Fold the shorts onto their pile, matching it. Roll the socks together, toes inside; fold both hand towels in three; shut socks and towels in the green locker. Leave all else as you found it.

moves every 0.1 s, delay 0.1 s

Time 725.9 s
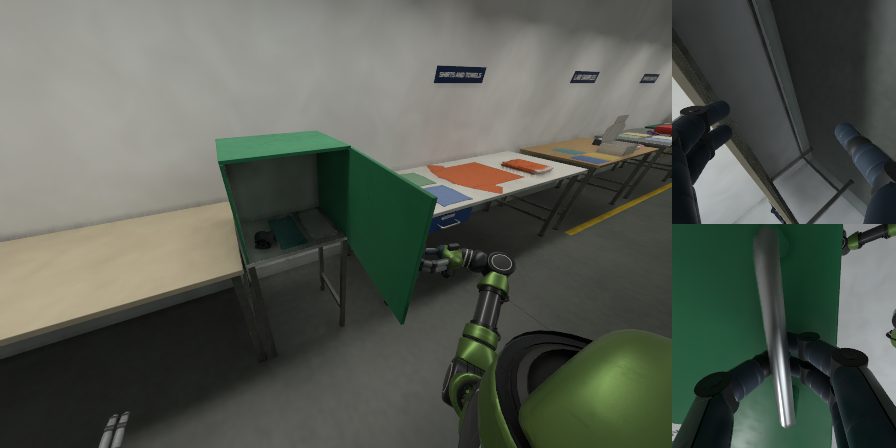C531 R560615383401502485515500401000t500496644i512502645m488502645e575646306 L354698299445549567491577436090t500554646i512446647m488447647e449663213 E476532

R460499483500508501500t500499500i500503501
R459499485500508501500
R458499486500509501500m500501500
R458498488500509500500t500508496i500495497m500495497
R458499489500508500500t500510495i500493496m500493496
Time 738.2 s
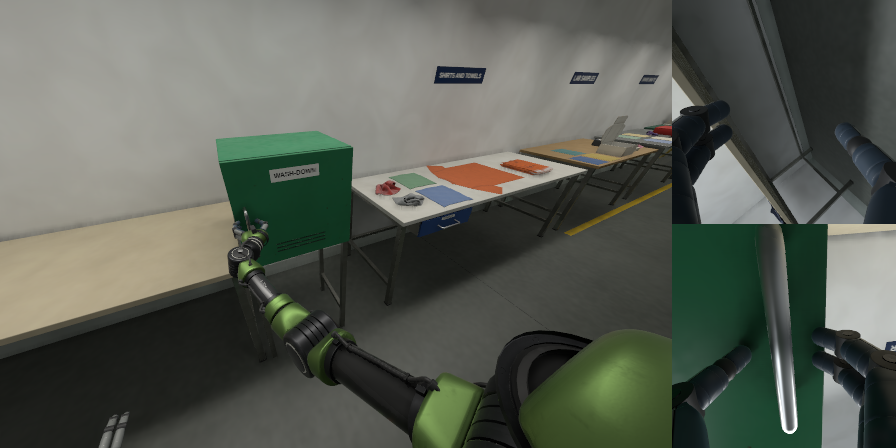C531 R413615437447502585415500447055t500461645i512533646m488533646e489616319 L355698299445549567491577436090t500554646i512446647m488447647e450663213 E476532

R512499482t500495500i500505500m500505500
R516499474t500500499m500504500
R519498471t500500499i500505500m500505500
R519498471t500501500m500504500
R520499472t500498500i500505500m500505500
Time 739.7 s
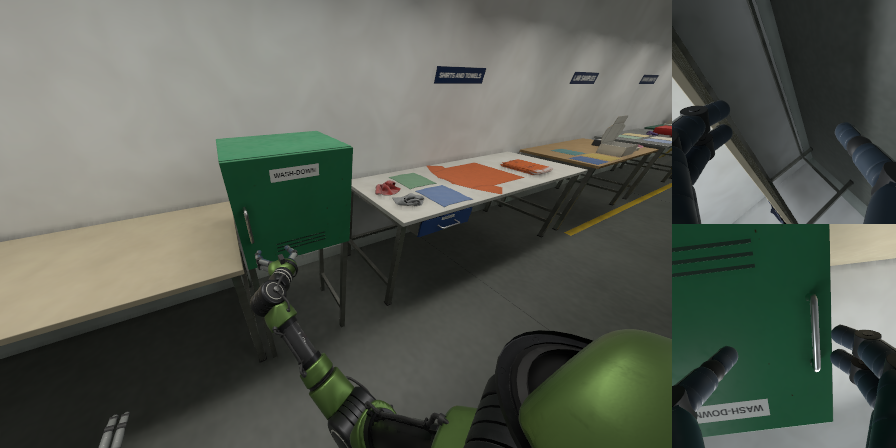C531 R448628405453515587412498453083t500449645i512549647m488549647e515652293 L355698300445549567491577436090t500554646i512446647m488447647e449663214 E476532

R540519472495504499500t500497500i500504500m500504500
R538517474495503499500m500503500
R527512481
R515506490498501499500t500499500
hold
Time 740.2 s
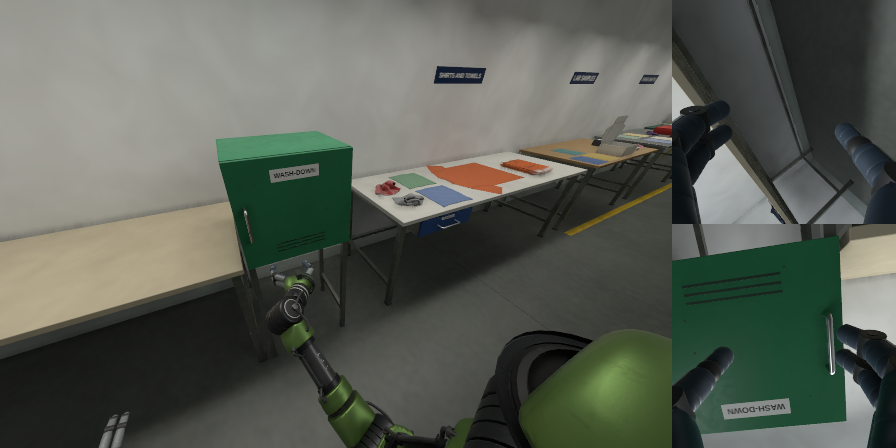C531 R461634396457521588410496456089t500446645i512553647m488553647e525658284 L355698300445549567491577436090t500554646i512446647m488447647e449663214 E476532

hold
hold
hold
E508499
E529497
E561493
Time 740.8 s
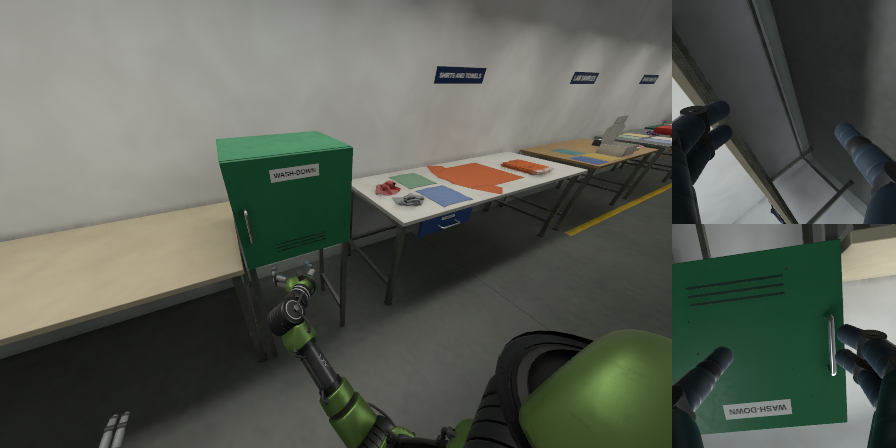C531 R463634397458521588409497458089t500446645i512553647m488553647e526658284 L356698302446549568490577437090t500554646i512446647m488447647e449663214 E477532

E595489
E624485
E641483
E646483
E635484
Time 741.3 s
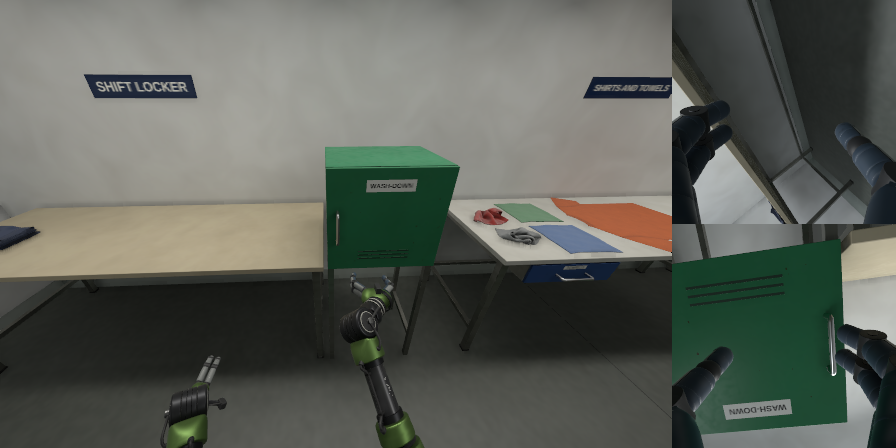C528 R555636392510521597401497511089t500446645i512553647m488553647e550659263 L414700366489549586459577451090t500554646i512446647m488447647e449664243 E508528

E612487
E577491
hold
hold
hold
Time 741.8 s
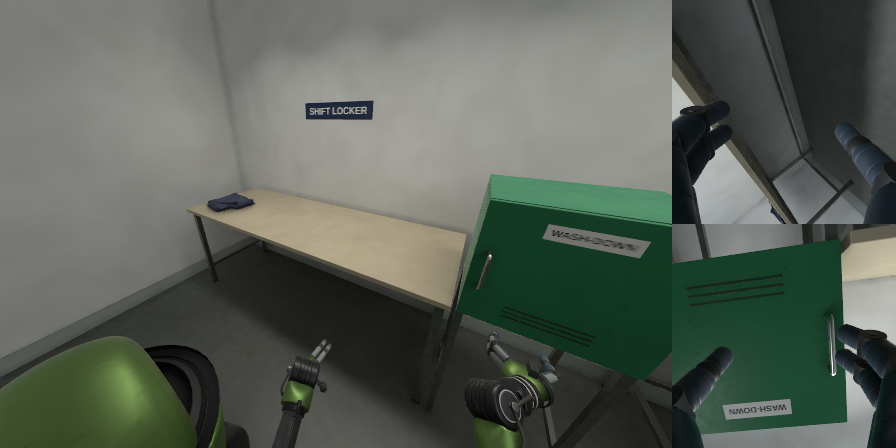C524 R625637348554521582417497555089t500446645i512553647m488553647e561660236 L488701390530549582441577475090t500554646i512446647m488447647e462665265 E535525

hold
hold
hold
hold
hold
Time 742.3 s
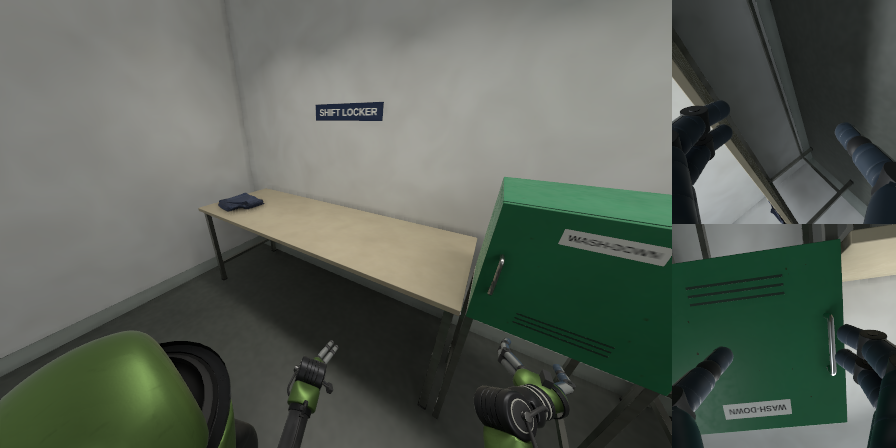C524 R626637346555521581418497556089t500446645i512553647m488553647e561660235 L490701390531549581440577476090t500554646i512446647m488447647e462665265 E536525

hold
hold
hold
hold
hold
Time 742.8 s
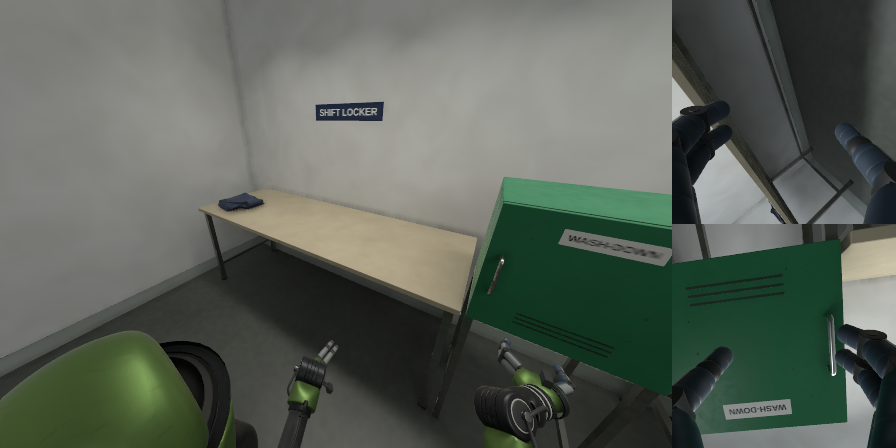C524 R626637346555521581418497556089t500446645i512553647m488553647e561660235 L490701390531549581440577476090t500554646i512446647m488447647e462665265 E536525

done
